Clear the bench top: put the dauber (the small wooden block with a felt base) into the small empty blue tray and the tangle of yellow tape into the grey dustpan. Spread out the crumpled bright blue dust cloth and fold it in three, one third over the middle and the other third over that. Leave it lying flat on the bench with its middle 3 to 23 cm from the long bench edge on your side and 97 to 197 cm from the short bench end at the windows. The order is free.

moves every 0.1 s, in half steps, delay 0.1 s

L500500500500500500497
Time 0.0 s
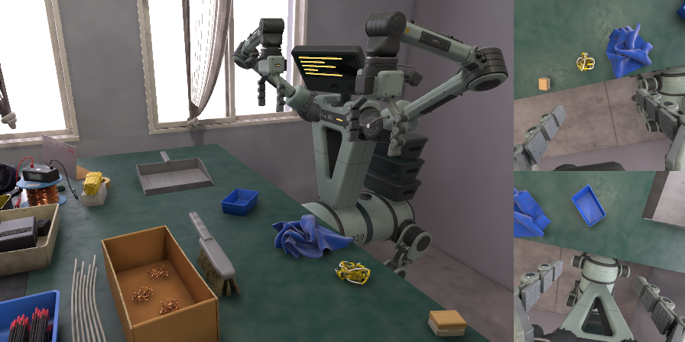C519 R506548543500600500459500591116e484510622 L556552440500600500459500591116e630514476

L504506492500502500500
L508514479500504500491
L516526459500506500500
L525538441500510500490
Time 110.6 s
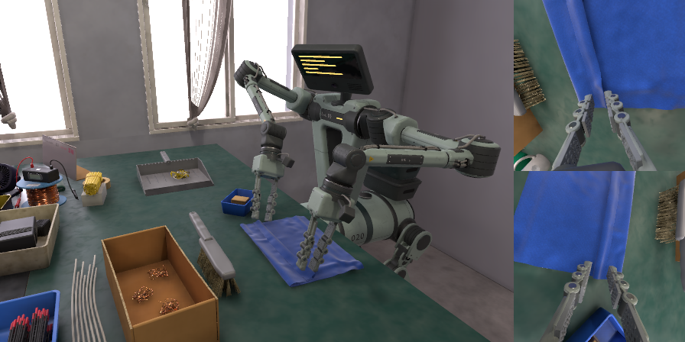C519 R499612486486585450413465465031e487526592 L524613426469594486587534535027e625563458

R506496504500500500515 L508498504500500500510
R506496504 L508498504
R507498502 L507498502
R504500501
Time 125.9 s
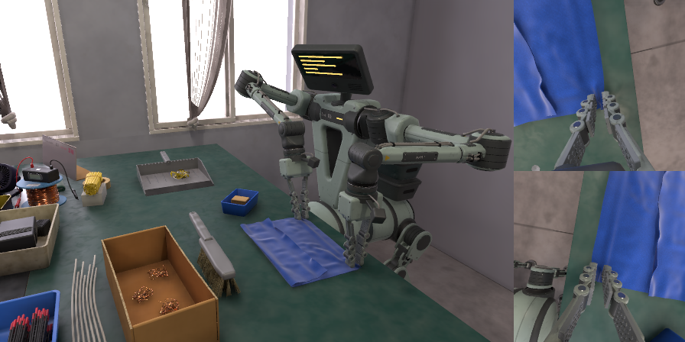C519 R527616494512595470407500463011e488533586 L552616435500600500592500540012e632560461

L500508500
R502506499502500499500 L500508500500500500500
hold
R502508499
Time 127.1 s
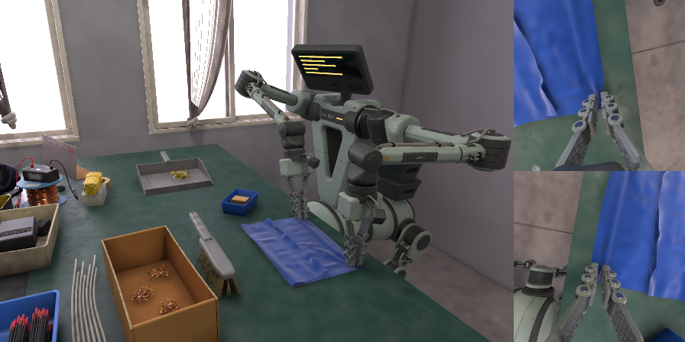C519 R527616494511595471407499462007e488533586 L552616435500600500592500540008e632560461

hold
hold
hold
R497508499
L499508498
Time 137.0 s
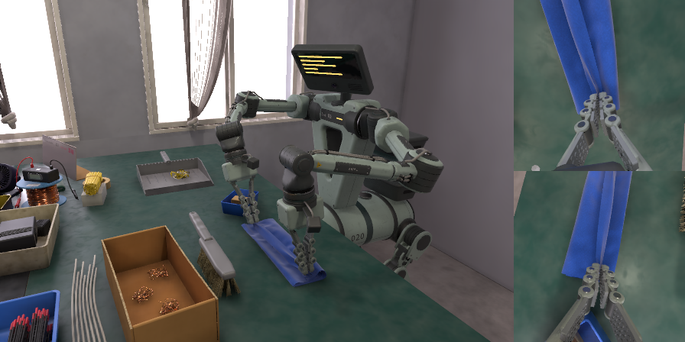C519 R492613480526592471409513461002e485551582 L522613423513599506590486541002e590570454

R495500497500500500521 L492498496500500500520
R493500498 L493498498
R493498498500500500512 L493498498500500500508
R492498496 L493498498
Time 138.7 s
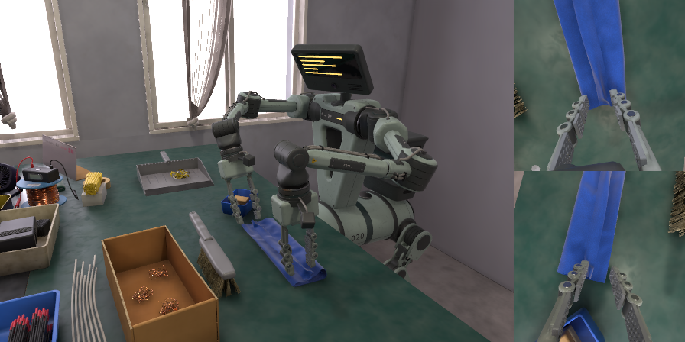C519 R490609479524592470409511461038e486549582 L519610423510599505591489541039e589568454

R528494495497498509484 L509494516497500509479
R532498494496498508500 L512500519497500509500
R532500496494498508489e501476504 L517500520497500509486
R534502495495500510500e503476503 L517500520497500509500
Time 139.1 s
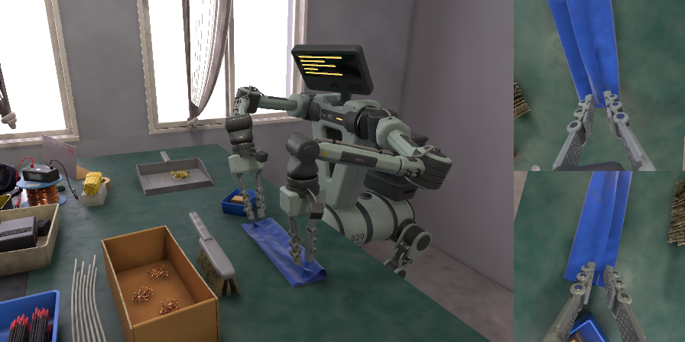C519 R496608478517593468409503459017e487545583 L521609427503600501591496541017e599568453

R532504496497500509496e506482498 L514502518497500509496
R526510496497498505500 L510510518498500507500
R520516496499498503500 L509516514
R513518496 L505516509501500502500
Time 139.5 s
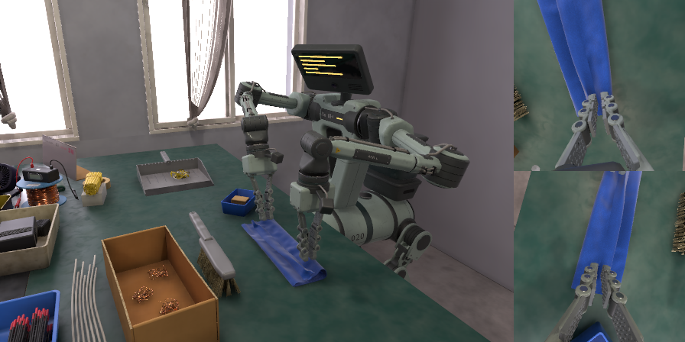C519 R502609477512593465409497459008e487543583 L524610430498600499591503541008e605568454

R510514497 L502512506
L501506504
R500502500 L501502502
hold
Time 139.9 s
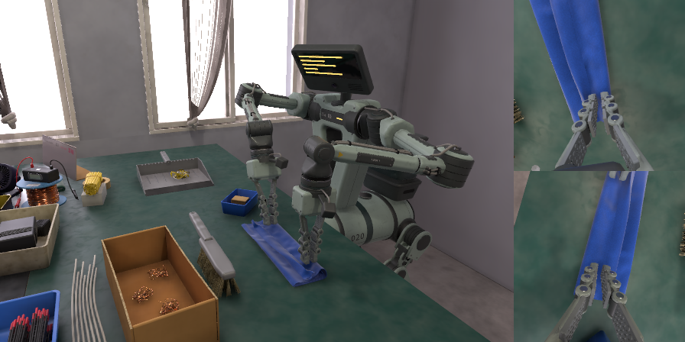C519 R504612476512593465409496458008e488544582 L525612432497600499591504541008e608568454

hold
R500504500 L499504498
R500508500 L499508496
R500510500 L497510497
R500510500 L496508499
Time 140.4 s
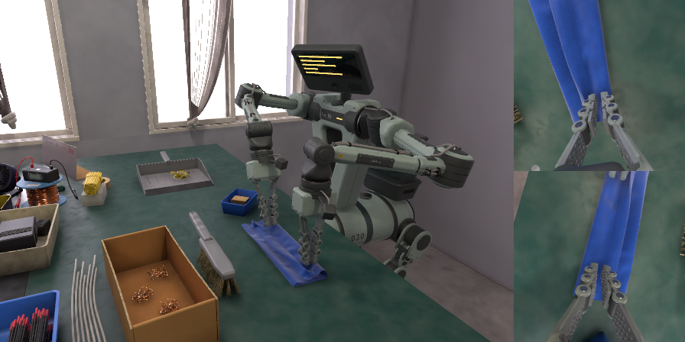C519 R504612476512593465409496459008e488544581 L525613431497600499591503541008e608568454

R500508500 L496508499
R500506500 L497508499
R500504500
hold
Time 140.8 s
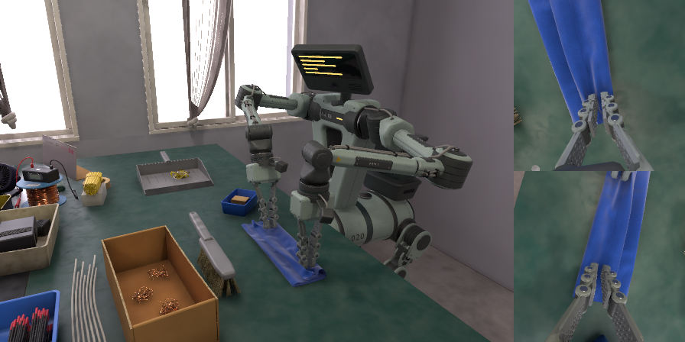C519 R504614476512593465409496458008e488545581 L524615431497600499591503541008e607568454

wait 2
L500502500
R499502498 L500504500
R499504498 L500504500
L500504500
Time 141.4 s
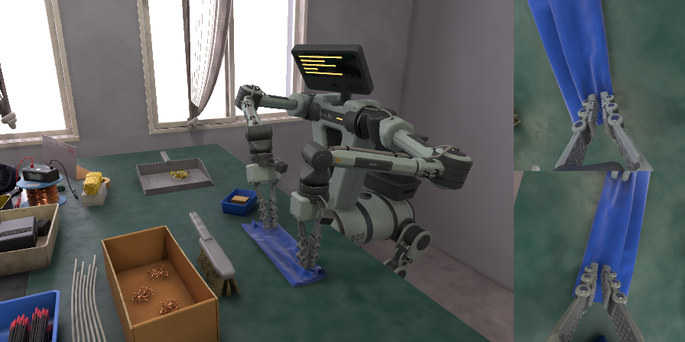C519 R504615476512593465409496459008e488546581 L524615431497600499591503541008e607569454

R500502500 L500504500
R501504497500500500504 L500504500500500500504
R499504496 L497504499
R497504497500500500509 L497504497499500498509
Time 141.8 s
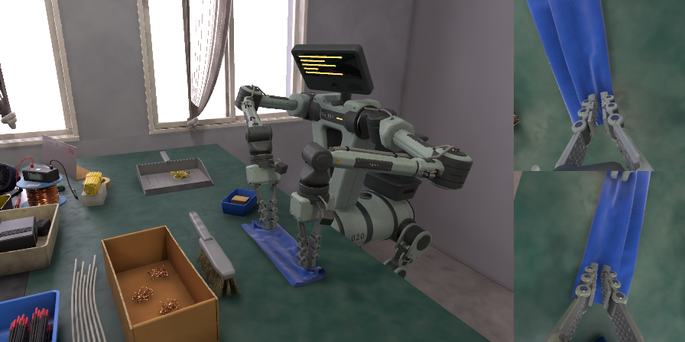C519 R504615476512593465409496459008e488546581 L524616431497600499591504541008e607569454

R497504497 L495504497
R495504497500500500513 L495504497500500500509
R497504497 L495504497
R495504497500500500504 L495504497502500499505
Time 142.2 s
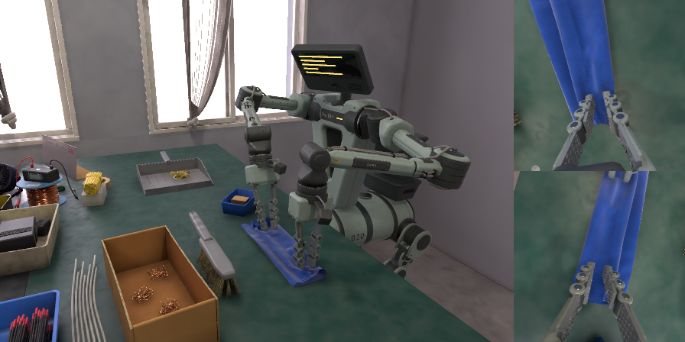C519 R503615476512593465409496459021e488547581 L523615431497600499591503541022e606569454

R495506497 L495504497
R495506497502500499505 L495504497499500498504
R497504497 L495504497
R497504497500500500505 L495504497500500500505
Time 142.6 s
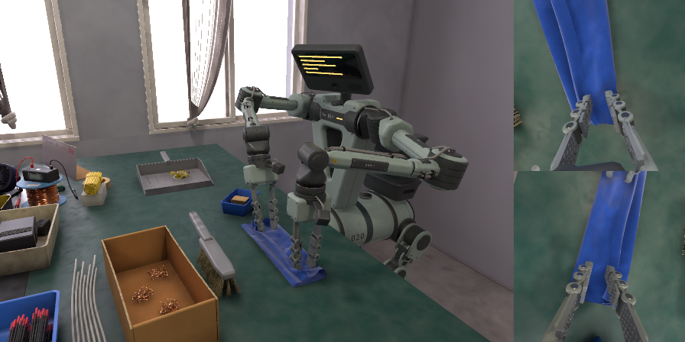C519 R502615475512593466409497459030e488547580 L522615430498600499591502541030e604569454

R495504497 L495504497
R495504497499500498505 L494504496500500500504
R495506497 L492504496
R495504497502500499504 L495504497500500500505
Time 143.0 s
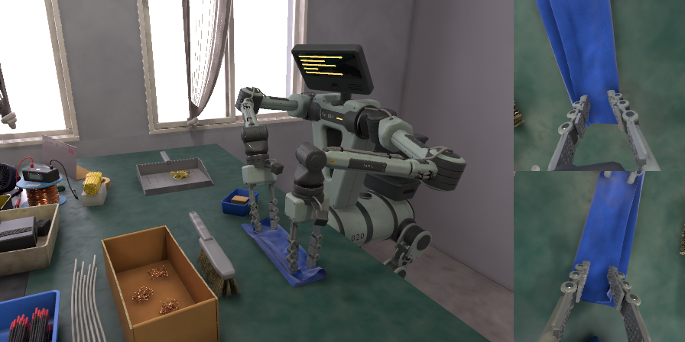C519 R501615475513593465409497459039e488548580 L521615430498600499591502541038e603569454

R495504497 L495504497
R497504497500500500505 L495504497500502500505
R495504497 L495504497
R495504497500500500505 L495502497499500498505
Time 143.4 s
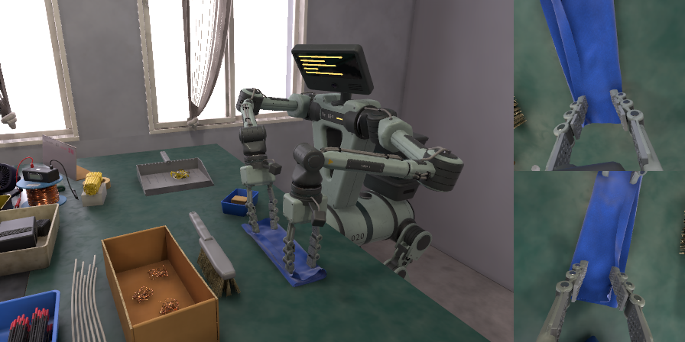C519 R500615474513593466409497458048e489548580 L520616429498600499591502541048e601570454

R495504497 L495502497
R495504497502500499505 L495504497500500500504
R495504497 L495504497
R495504497499502498504 L495504497500500500505
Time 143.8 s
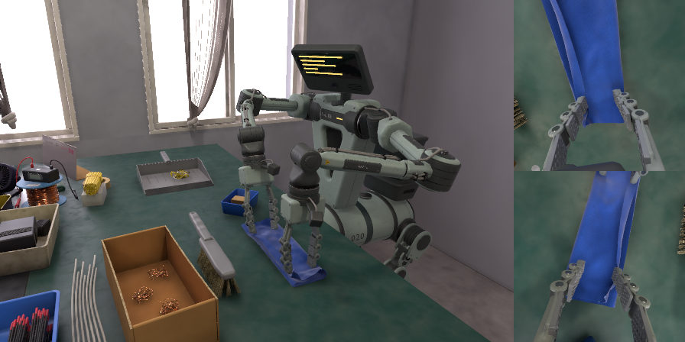C519 R499615474513593466409498458057e489549579 L519616429499600499591501541056e600570454

R495502497 L493502498
R497502497500500500505 L495502497500500500504
R497504497 L495504497
L495504497
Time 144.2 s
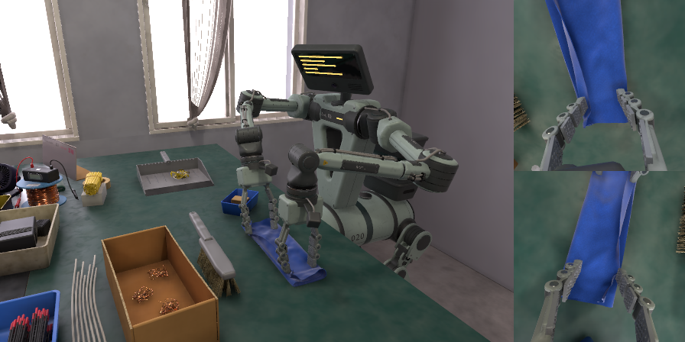C519 R498615473514593466409498459066e489550579 L518616429499600499591501541065e599570454

R497502499 L497502497
hold
L500502500500500500500
R499502498500500500500
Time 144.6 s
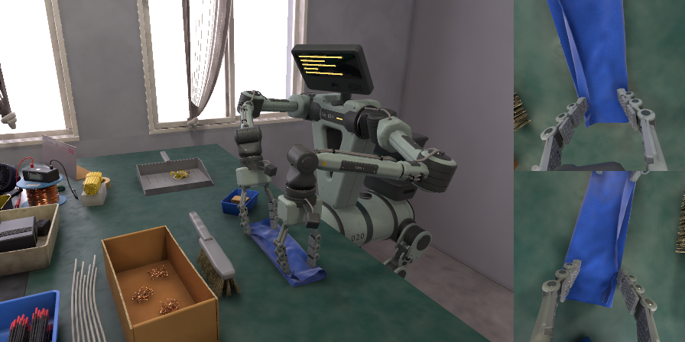C519 R498616473514593466409498459066e489550579 L518616428499600499591501541065e598570454

hold
R500502500
hold
hold
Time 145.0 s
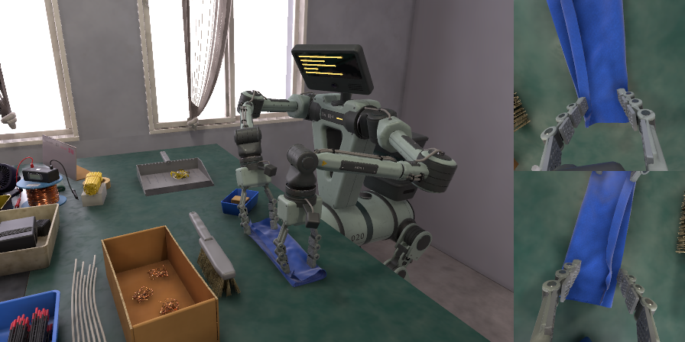C519 R498616473514593466409499459066e489550578 L518616428499600499591501541065e598570454

hold
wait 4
R498500501 L499500498
R498496501 L497498499502500499500
R496492499499500498500 L497494497501500497500
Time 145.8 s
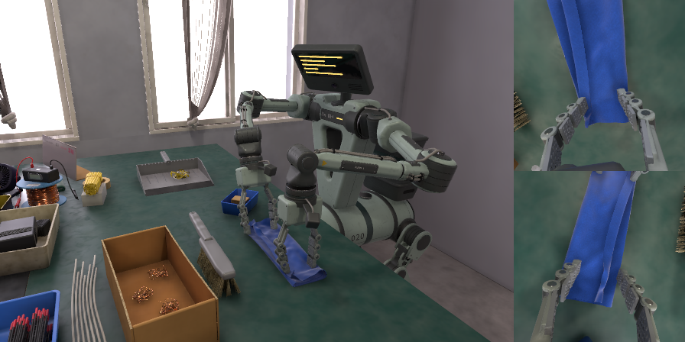C519 R497615473514593466409499459066e489550579 L518616428499600500591501541065e598570454

R496490499499500498495 L495490497499500498495
R492492496 L492494496
R488496495500500500491 L488498495500500500490
R486500494 L486500494500500500491
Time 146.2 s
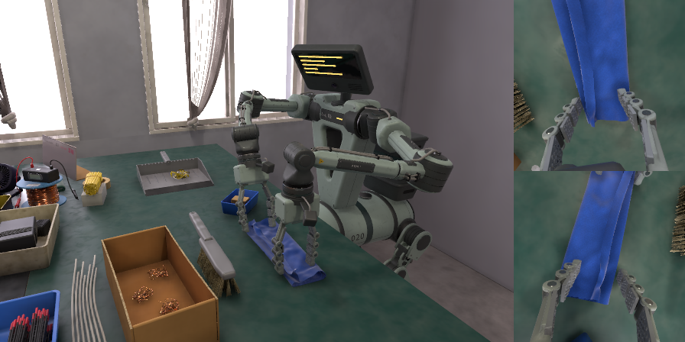C519 R496613473515593466409499459066e489550579 L516614427500600500591500541066e596570453

R487500494500500500489 L486500496500500500490
R490498495 L491500497
R492498496 L494500496
R495500497500500500500
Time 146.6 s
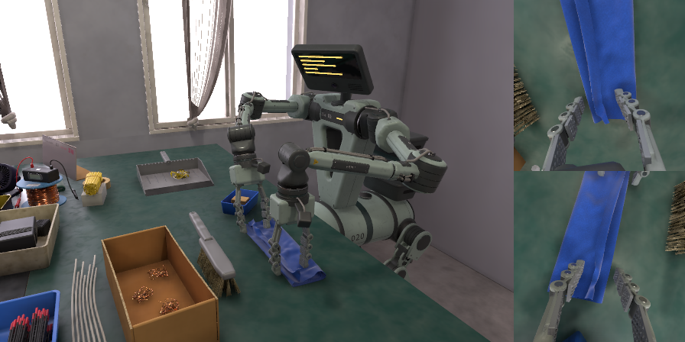C519 R493613471515593466409500459055e490551577 L514614426501600500591499541056e592570454

hold
hold
hold
hold
hold
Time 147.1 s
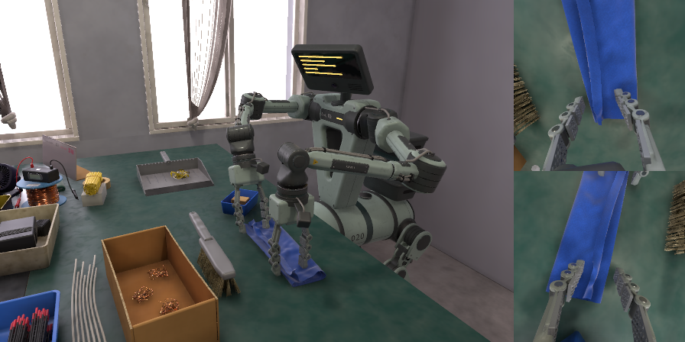C519 R493614471515593466409500459055e491552577 L513614426500600500591500541056e592570454

R498500501 L497500497
R496500499 L494500496
R494502500 L491500492
R494502500 L490500489
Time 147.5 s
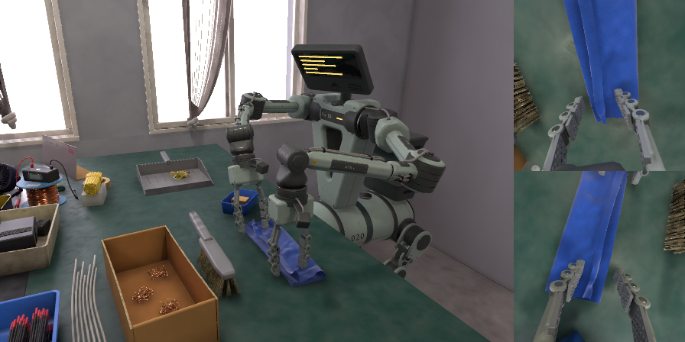C519 R492614471515593466409500459055e491552577 L513614426501600500591500541056e590571454

R493502498 L489500487
R493502498 L489500487
R491502497 L488502489
R488500495 L486502490
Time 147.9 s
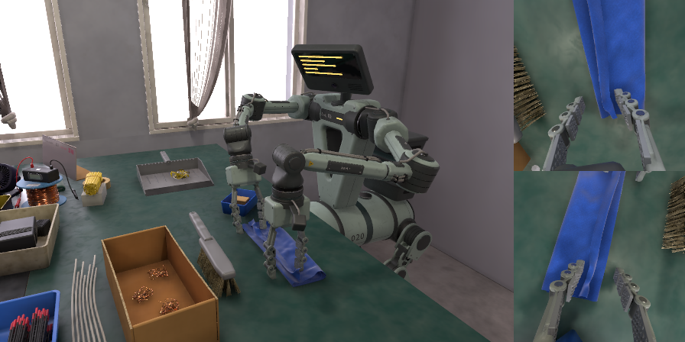C519 R491614471515593466409500459055e491553576 L510614423501600500591499541056e587571454

R488498495 L484500490
R486498494 L483496493
R486498494 L484496495
R486498494 L484498495
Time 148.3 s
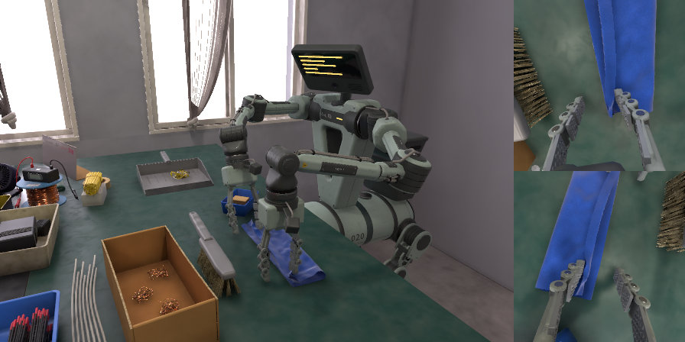C519 R488614470515593466409500459055e492554575 L507614421501600500591499541056e583570454

R486498494 L485500492
R486500494 L485502492
R487504494 L486506494
R489506493 L487506494
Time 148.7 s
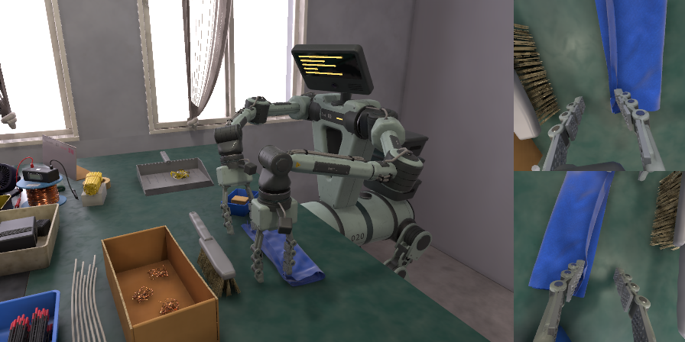C519 R485613469515593466409500459055e495555573 L504614420501600500591499541056e579570455

R492504494 L490506495
R493502498 L495504497
L499502498
Re498510501
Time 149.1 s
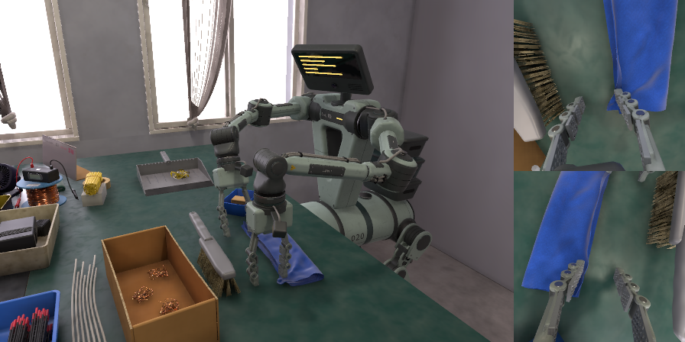C519 R483614468515593466409500459055e497556571 L502615419501600500591499541056e576570456

hold
hold
L500500500
R499502498
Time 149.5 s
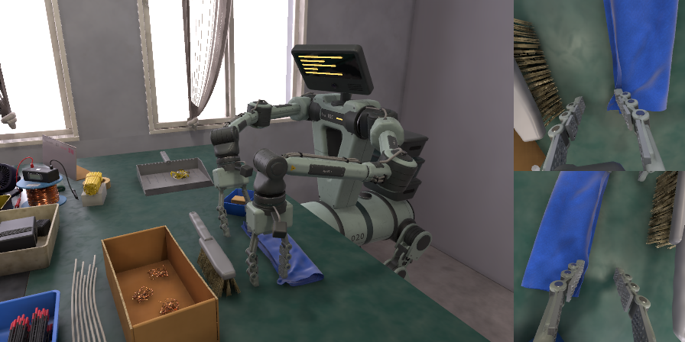C519 R483614468515593466409500459055e497558571 L502615418500600500591500541056e576570456

R497504499 L500502500
R498506501 L500504500
R500506500
R499506498 L500504500
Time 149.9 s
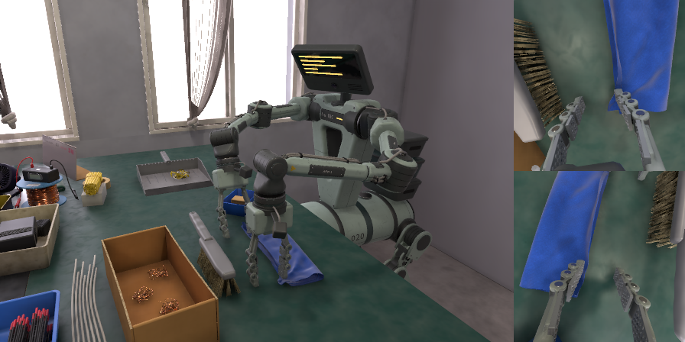C519 R483615468515593466409500459055e497558570 L502616418500600500591500541056e576571456

hold
hold
hold
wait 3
R499502498e499510503 L500492500
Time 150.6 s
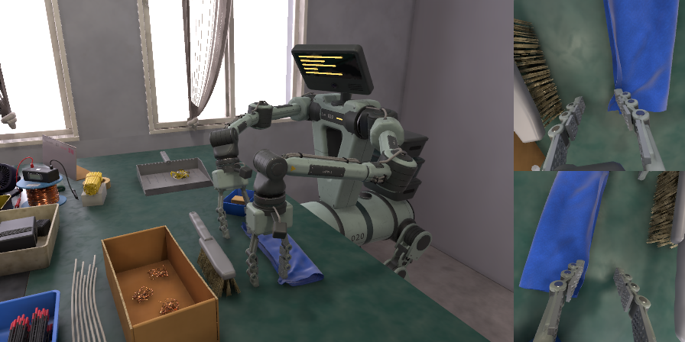C519 R483615468515593466409500459055e497559570 L502616419501600500591499541056e576571456

R499500498e499506504 L502484499
R498498501 L502488499
hold
R500500500 L500498500
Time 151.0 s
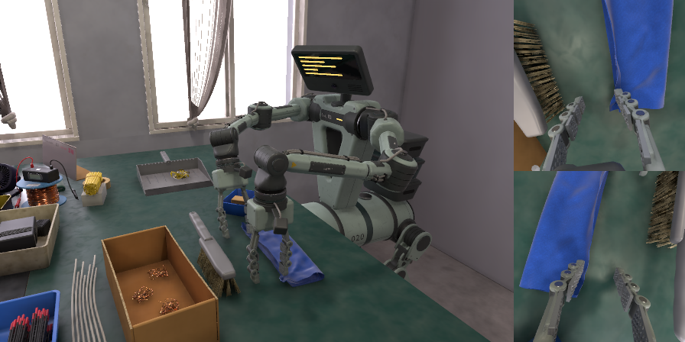C519 R483615468515593466409500459055e497559570 L502614418500600500591500541056e576570456

hold
R500500500
R499490503 L501494502
R501480508497500499500 L501486502
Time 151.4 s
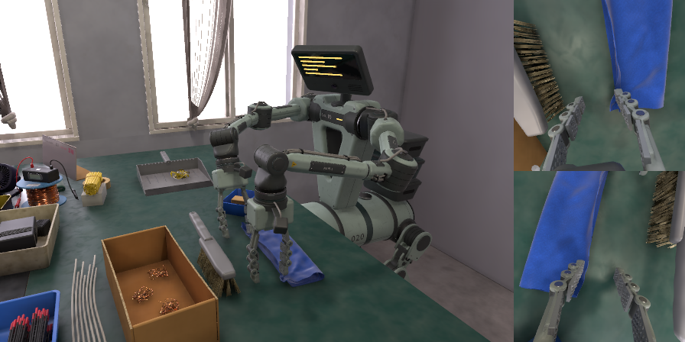C519 R482614468515593466409500459055e497559571 L502613419500600500591500541056e576570456

R502468514495500497500 L504474505
R504462518495500497495 L507470510500500500495
R514472523499500498500 L516478524
R526486527502500499489 L525490538500500500490
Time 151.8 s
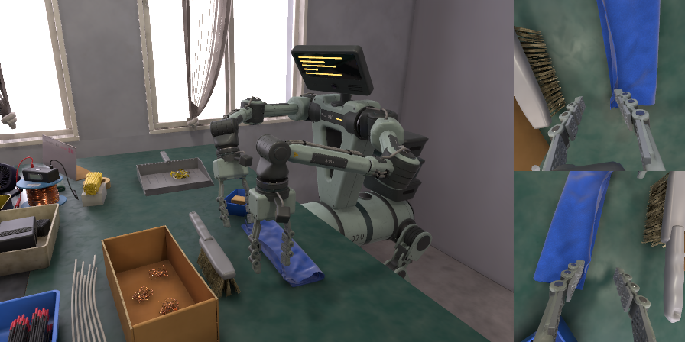C519 R483608471516592463409499459055e491556576 L503608420500600500591500541055e577569455

R531494530504500501500 L527498546
R531496532505500503494 L528498548502500499496
R533496531505500503500 L529498550
R533496529506500500496 L529498550502500499497
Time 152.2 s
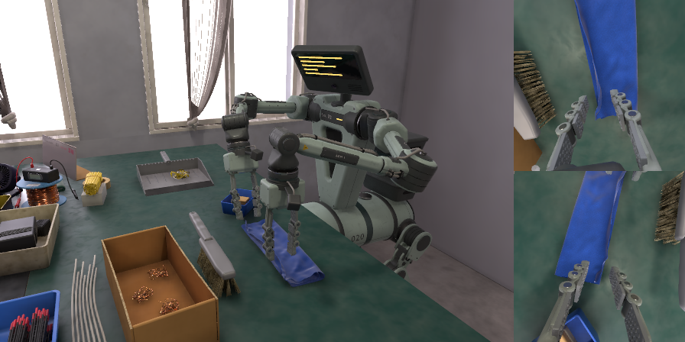C519 R491606479514593466409499459038e484552585 L510607432500600499591500541042e589570454

R530502528506498500500e492484513 L527502546e542492499
R529510524507498502500 L526508540e537492498
R523512520507500502500 L520512529e525504500
R514512512504500501500 L514516518e517508501
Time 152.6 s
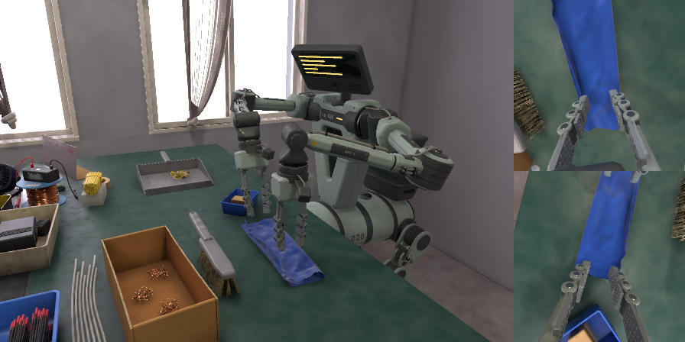C519 R497608484513595470409499459035e482549587 L516608441500600499591500541039e597570453

R506508506503500501500 L509510508e513498500
Le506498500
hold
hold
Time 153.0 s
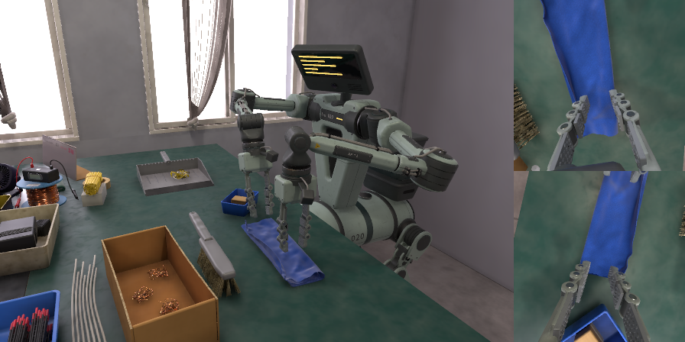C519 R498609485512595471409499459035e482549587 L517609442500600500591500541039e598570453

R499502498 L500502500
R499504498 L498504501
R502506499 L498508501
R502508499 L500510500
R502508499 L500510500
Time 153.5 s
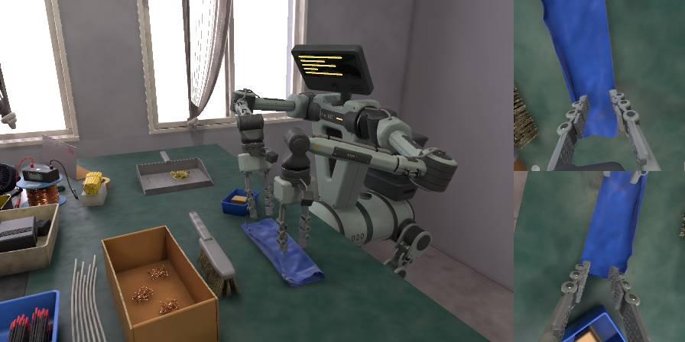C519 R498610485512595471409499459035e482550587 L517610442500600500591500541039e598570453

R501510497500500500503 L500510500500500500503
R499510498 L497510499
R497508497500500500513 L497510497500500500513
R493504498 L495506497
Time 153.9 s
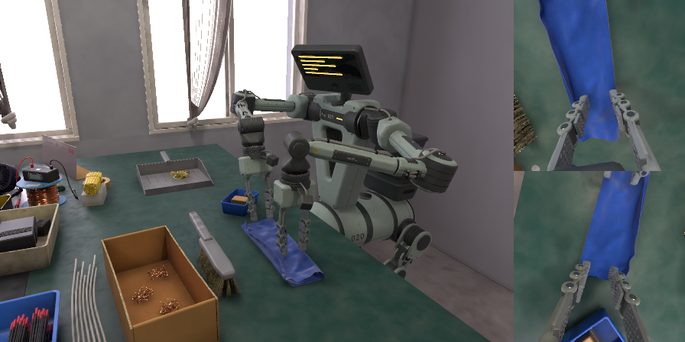C519 R498612484512595471409499459035e482551586 L516613441500600500591500541043e598571454

R492504496500500500524 L491502497500500500514
R492504496 L489502497
R492504496500500500528 L491504497500500500509
R492506496 L494504496
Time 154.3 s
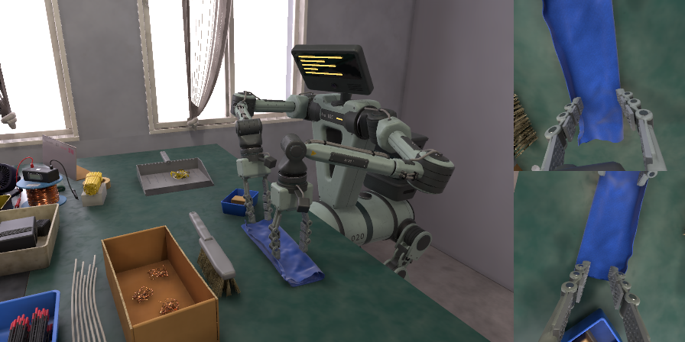C519 R497613483512595472409500459037e483552586 L514613441500600500591499541064e596571454

R492508496500500500525 L495504497501500502504
R495508497 L495506497
R495508497 L495508497
R495508497
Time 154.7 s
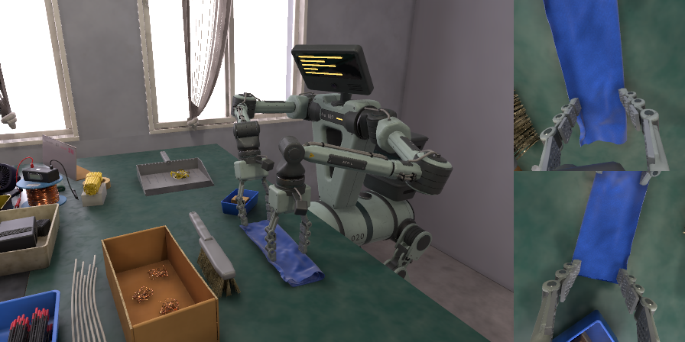C519 R496614483513595472409500459066e483553585 L513614440500600501591500541070e596571454

L497504499
hold
L500504500
hold
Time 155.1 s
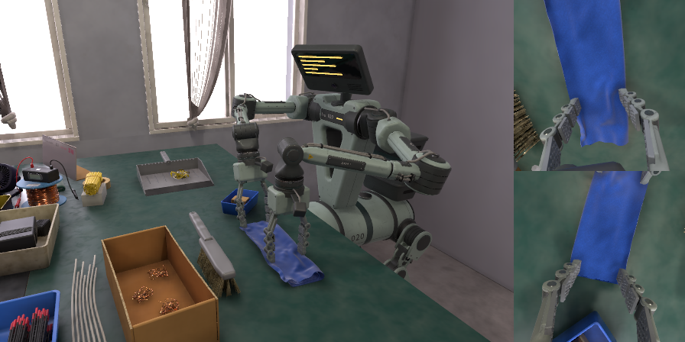C519 R495615483512595472409500459066e483554585 L513615440500600501591500541070e595572454

R500500500
hold
R500502500 L500502500
R500504500
R501504497 L500504500
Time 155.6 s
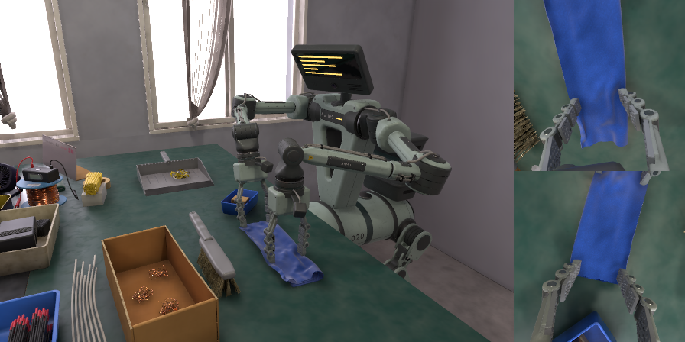C519 R495615483512595472409500459066e483554585 L513615440500600501591500541070e595572454

R501504497
hold
R500504500
L500502500
L500504500
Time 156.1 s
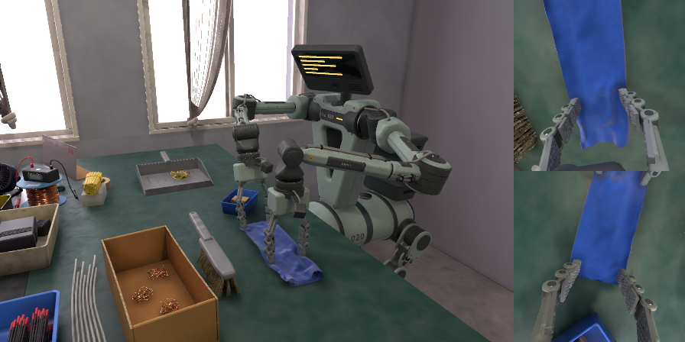C519 R495616482512595472409500459067e483554585 L513616440500600501591500541070e595572454

hold
hold
hold
R502494499 L501490497
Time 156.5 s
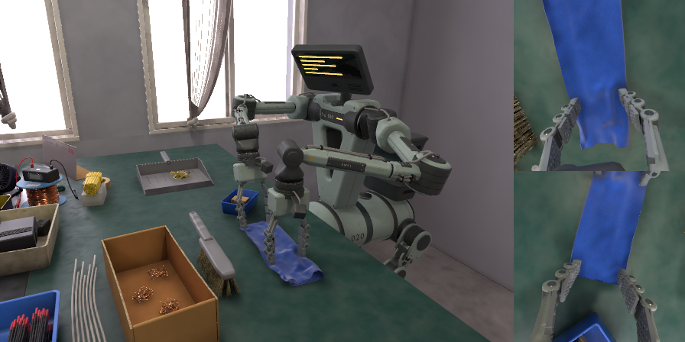C519 R495616482512595472409500459067e483554585 L513616440500600501591500541070e595572454

R501482497 L503478497499500498497
R503468495497500499500 L504466494
R508462491495500497490 L505460490498500501485
R516470478490500495492 L510470474
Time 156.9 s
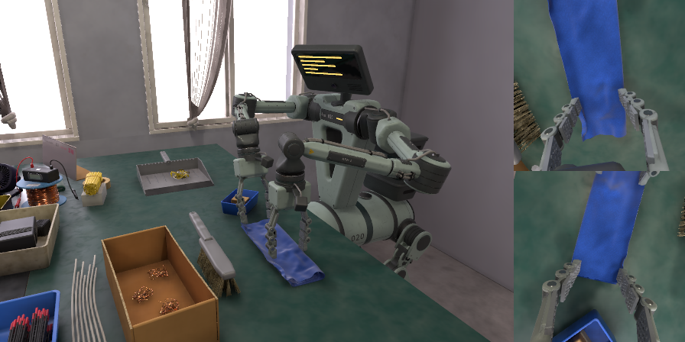C519 R496610481513594470409500459066e484552585 L514609439500600500591500541059e595570453

R523482461485500492484 L516482457500500500482
R527490453482500491500e507512489 L519490448
R531492452480500492478e507510489 L518490446499500498481
R528494457481500493500 L520494450
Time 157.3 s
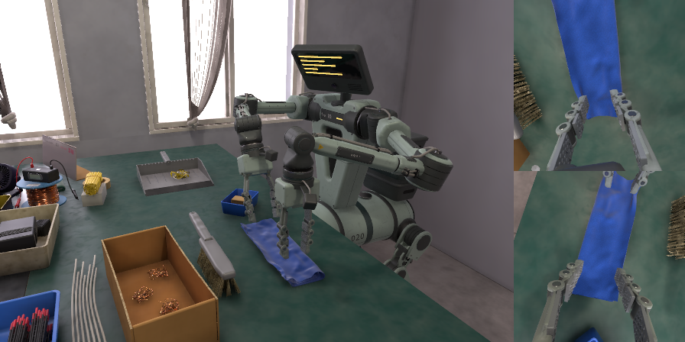C519 R502606472519589458409500459058e485554582 L518606428501600500591499541036e595569453

R526500462486500494500 L516502457
R517508474491500497500 L511510469
R510514484 L507514481
R502510493497500499500 L501512491
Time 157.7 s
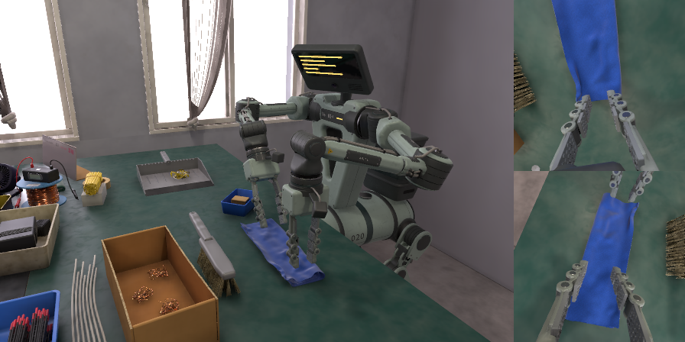C519 R506608466521585452409500459044e487558580 L520608421501600500591499541031e595569453

hold
hold
hold
R499502498
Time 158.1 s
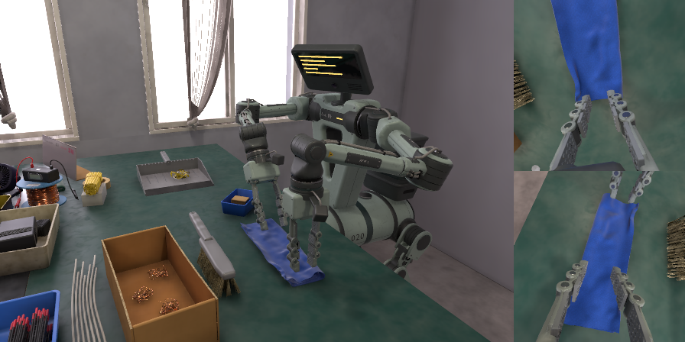C519 R506608465522585451409500459044e487558580 L520608420501600500591499541031e595569453

R499504498500500500503 L502502499
R501506497 L502506499
R501508497500500500505 L501510502501500502503
R499510496 L501510502
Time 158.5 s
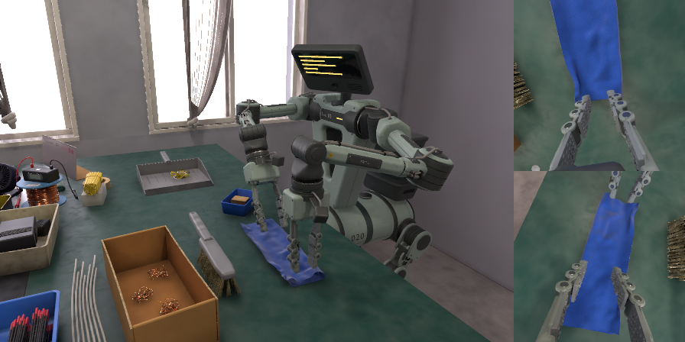C519 R506609465522585451409500459048e487559580 L520609420501600500591499541031e595569453

R499510496 L500510500500500500504
R499508496 L500512500
R496508495500500500508 L501512502500500500512
R496508495 L504508501
